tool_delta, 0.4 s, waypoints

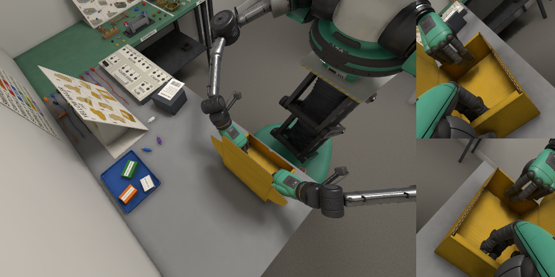R 31 721 353, -3 100 1, 69 3 -72, 24, tips 15 27 124, 24 66 125, 6 67 125, -10 40 65, -22 39 59. L 170 722 197, -5 100 3, 68 6 -73, 3, tips 15 -37 123, 24 -55 125, 4 -55 125, -10 -43 56, -22 -41 51. Base. Camera 1559, -10 87 48, 99 12 0

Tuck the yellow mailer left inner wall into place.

R501499510501502500499t500500500i501501500m500500500r500501505l500500500 L499500506487501500497t501479492i496515494m501512494r500500500l500500499 B500500500
